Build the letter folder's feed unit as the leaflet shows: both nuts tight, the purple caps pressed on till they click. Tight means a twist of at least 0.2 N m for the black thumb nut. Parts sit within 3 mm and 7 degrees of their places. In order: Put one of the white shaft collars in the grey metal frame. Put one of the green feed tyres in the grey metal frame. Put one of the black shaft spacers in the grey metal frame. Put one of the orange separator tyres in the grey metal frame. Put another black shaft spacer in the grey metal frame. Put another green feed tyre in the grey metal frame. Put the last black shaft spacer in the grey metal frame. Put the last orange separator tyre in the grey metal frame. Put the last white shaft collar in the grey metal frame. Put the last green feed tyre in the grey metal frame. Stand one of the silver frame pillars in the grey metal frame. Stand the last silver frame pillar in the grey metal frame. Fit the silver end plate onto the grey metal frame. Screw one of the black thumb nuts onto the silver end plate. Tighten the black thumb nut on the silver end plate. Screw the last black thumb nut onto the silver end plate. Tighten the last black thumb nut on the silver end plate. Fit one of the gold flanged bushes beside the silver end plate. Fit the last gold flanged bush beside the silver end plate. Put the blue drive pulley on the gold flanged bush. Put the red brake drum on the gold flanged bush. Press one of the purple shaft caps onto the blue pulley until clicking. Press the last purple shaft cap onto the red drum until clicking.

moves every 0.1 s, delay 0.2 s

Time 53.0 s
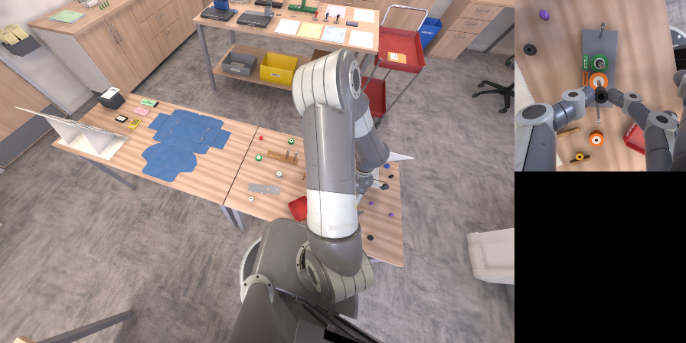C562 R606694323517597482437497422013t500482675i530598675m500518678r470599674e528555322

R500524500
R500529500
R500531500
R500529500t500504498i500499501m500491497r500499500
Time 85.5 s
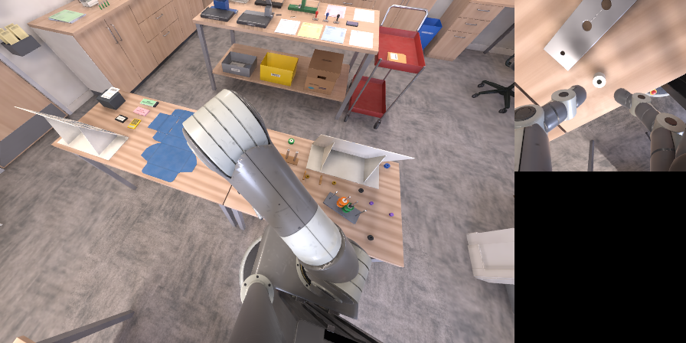C562 R488715331500600500559500419035t500470675i530625657m500528678r470624657e485554294

R500513500
R500526500
R500526501
R500520501t500503500m500496500
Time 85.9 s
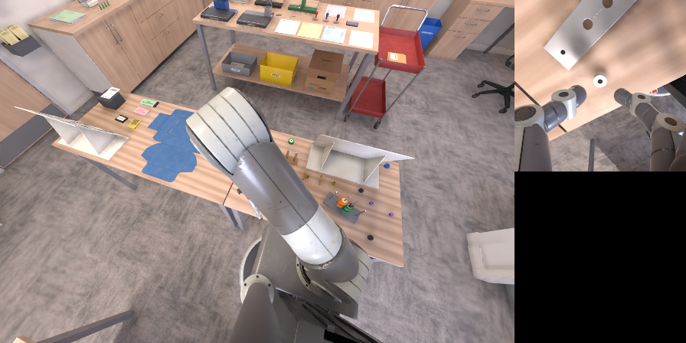C562 R488719331500600499558499419036t500470675i530625657m500528678r470624657e485558300

R500513499m500497500
R500507500t500506498i500498501m500490497r500498502
R500503501t500502500i500500499m500497500r500501500
Rt500503501i500501499m500497501
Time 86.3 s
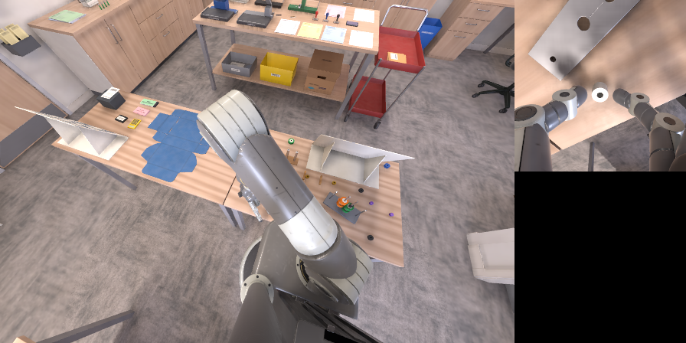C562 R487727331500600499558499419030t500472675i530625657m500526678r470624657e486562306

Rt500502501m500498501
Rt500503501m500496501
Rt500504500m500497500
Rt500510497i500496503m500485495r500499501
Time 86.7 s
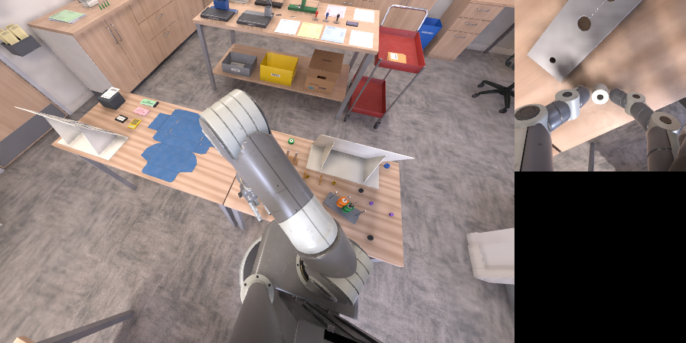C562 R487727331500600500558500419022t500475676i530625656m500520678r470624658e486562306

R501500499t500518493i500493506m500473487r500495504
Rt500519492i500493506m500472486r500491507
Rt500516494i500492506m500477490r500492506
Rt500514495i500492506m500480492r500492506
